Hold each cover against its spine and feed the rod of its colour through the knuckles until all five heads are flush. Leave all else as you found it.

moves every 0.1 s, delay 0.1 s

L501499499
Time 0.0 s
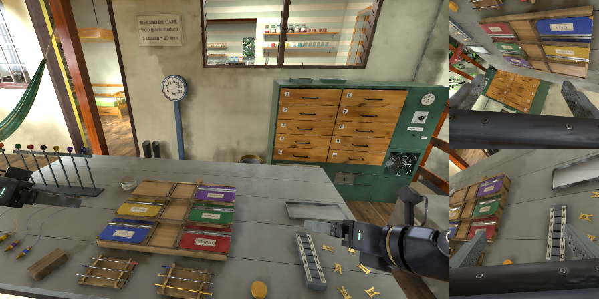C524 R559587339463555575589543513110e555543223 L413573346562560550424531556110e423544254

R498498502500498500500 L500499501501501502500
R494494505500494500500 L500500503504503504500
R483491513501487499500 L500502506508507508500
R470491521501480498460 L499503509512511514500
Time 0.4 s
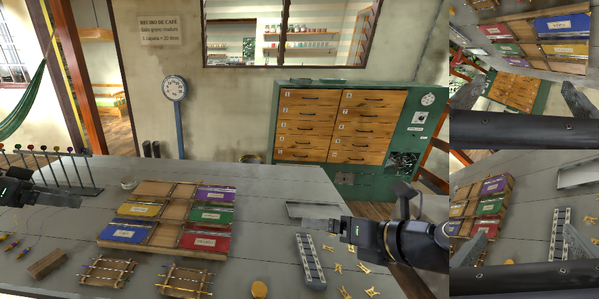C524 R557586341458555572589542519110e557543224 L413573347561561551424526560110e423544254

R459495527500476496460 L498505511515514518500
R451500529500474495460 L498507511516516520500
R445504526501474494460 L498509511516517521500
R443508522501477493460 L498509511515517521460
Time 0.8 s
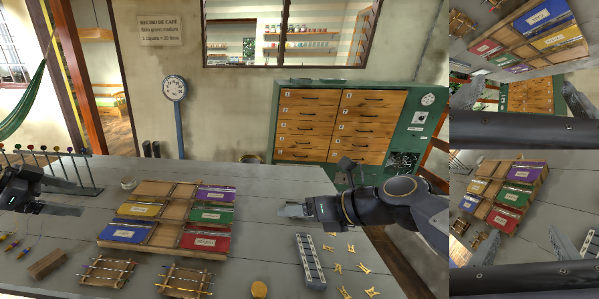C524 R538585353439559553579537550070e574542241 L412576352555566552438491578110e423544256

R443511516502480493460 L498509510515517521460
R441514513502481492460 L498510511515518521460
R442515508502482491468 L498510510514518521460
R441517504503483491500 L498511510513519522460
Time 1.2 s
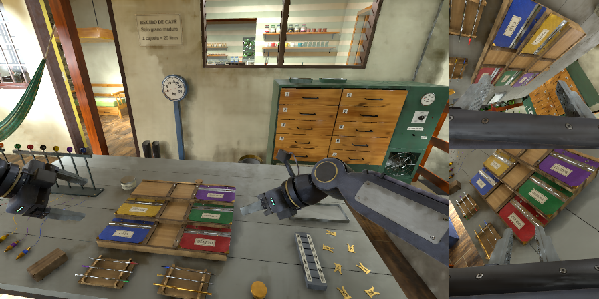C524 R513590360433566534563527573030e589548267 L411580357547571553468457585086e422544257

R442518499504484491500 L498510510512519522460
R442519496504485491500 L498511511512519521460
R444520493504486491500 L498511511512519521460
R444521490505486490500e466509535 L498511511511520522460
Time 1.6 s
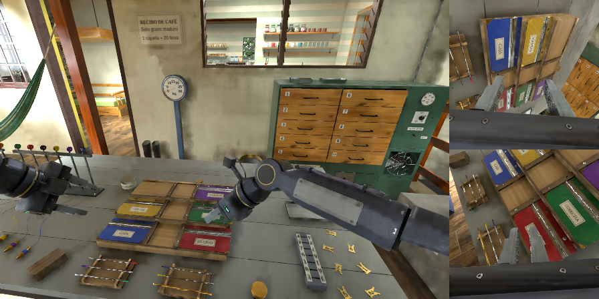C524 R487599359436574521547515587014e582552289 L410586362538575554510438578050e422545259

R446521487506486490500 L498511510510520521460
R448522485506487491500 L498511510510520521470
R449523482506487491500 L498512510509520522500
R451523481507487491500 L498512511509520522500
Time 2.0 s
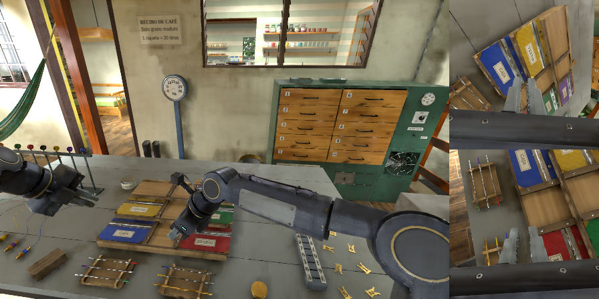C524 R463609353443581515528502596014e565556302 L409591367530578555552438559000e421545261

R457521482507489492500e460508512 L498513511508520522500
R466518484505492494500 L498513510507520522500
R477513488504494496500 L499514511506520521500
R488508493 L499515511505518519500
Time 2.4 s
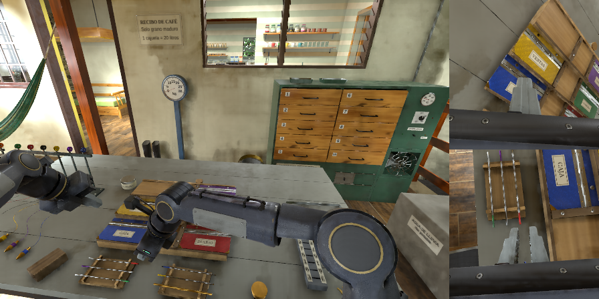C524 R446618346451586514513491599014e548559306 L408597372521580556584456531000e420546264

R496503497501499500500 L500513508504513514500
R499500499 L501510505502507507500
L500506502501502503500
R501499499
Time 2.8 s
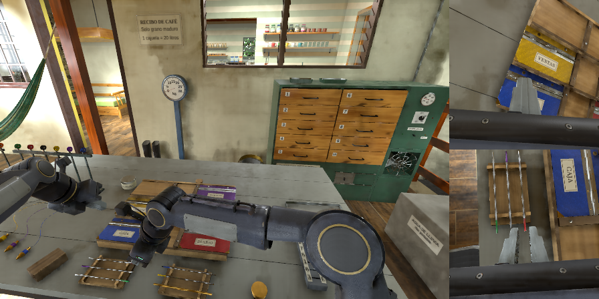C524 R443619345451586514511490599014e544560307 L407603376516581556595471515000e420547267

hold
L501498499
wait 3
R501498499 L502498499
hold
hold
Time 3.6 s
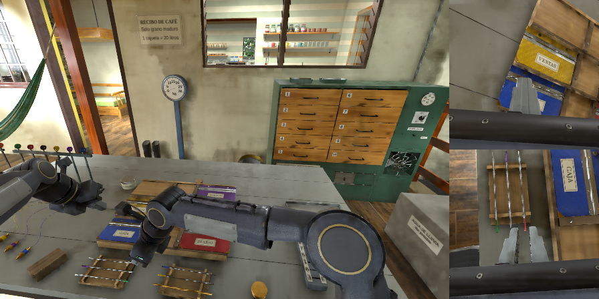C524 R443619345451586514511490599014e544560307 L407603376515581557595471515000e420547267

R501499498
hold
R500501499
R496507501
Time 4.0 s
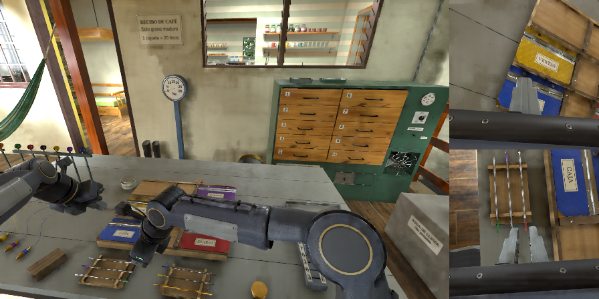C524 R443619344451586514511490599014e544560306 L407603376515581557595471515000e420547267

R492514502
R492515502
R493513502
R496508501
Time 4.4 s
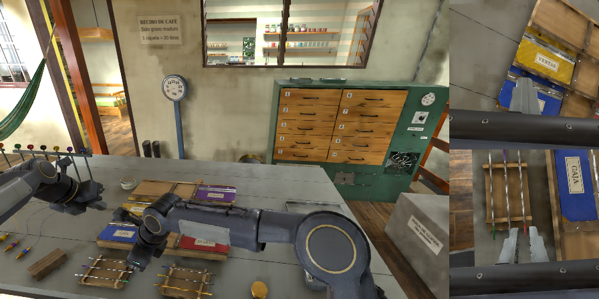C524 R440625346451586514511490599014e541562308 L407603376515581557595471515000e420547267

R498504500
R500500499
hold
R501499499500499500486
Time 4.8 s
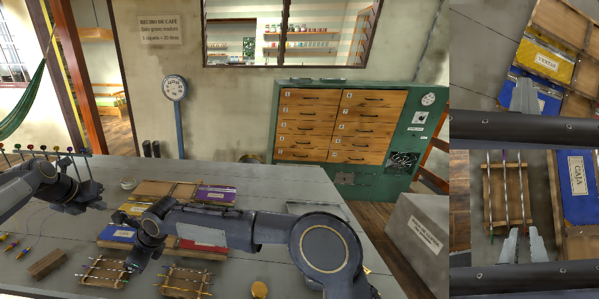C524 R439627346451586514511490599014e540563309 L407603376515581557595471515000e420547267

hold
R501499499500500500500
R501499499
hold
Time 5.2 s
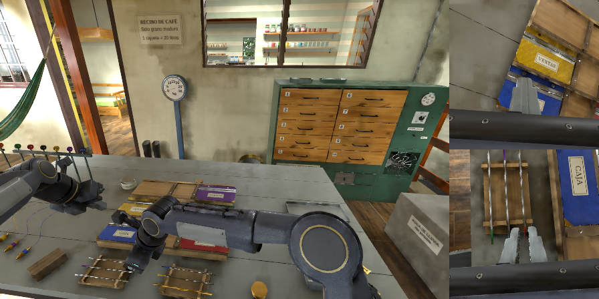C524 R439627346451586514510490599005e540563309 L407603376515581557595471515000e420547267

hold
hold
hold
R502496499 L507498499
R505492500 L516497499499500500500
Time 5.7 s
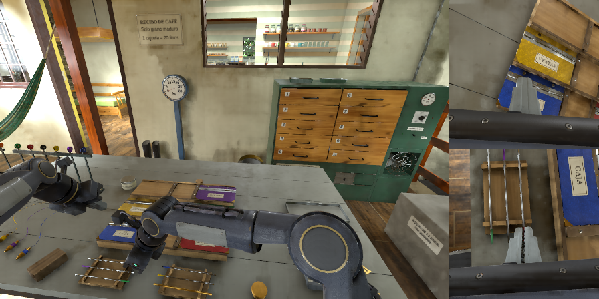C524 R439627346451586514510490599002e540563309 L408603376515581557595471515000e420547267

R515485503501500500500 L532498499498499500500
R526480506 L546501499497499500500
R541481509502500500500e534492494 L556503497497499500500
R552484513503500500500e542492492 L560505494
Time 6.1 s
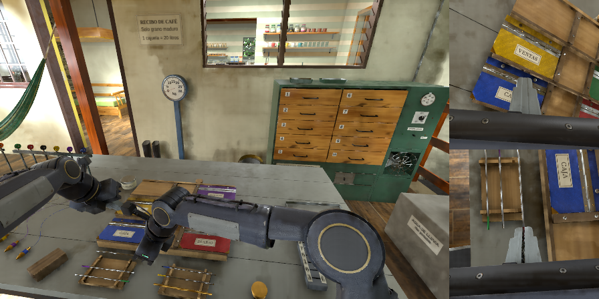C524 R447620348451586515510489599002e545560307 L423603376515583554594472517000e422546267

R559487515503500499500e545492489 L562506491500499501500
R560490515503500499500 L561507488
R559494514503500499500 L558507486501501500500
R560496515503500499500 L557508484502502500500
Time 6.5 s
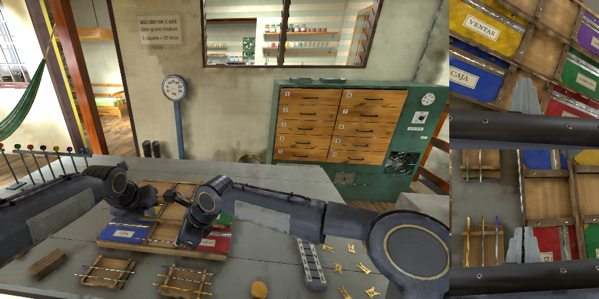C524 R472615355452585520511483598002e564556303 L449606372514583554594473518000e424544265

R561497515503500500500e537499483 L550509483503502500500
R559499515503500500500e534501484 L539510485503502499500
R558502515503500499500e530502484 L524508489
R556504514503500499500e526502485 L512505493
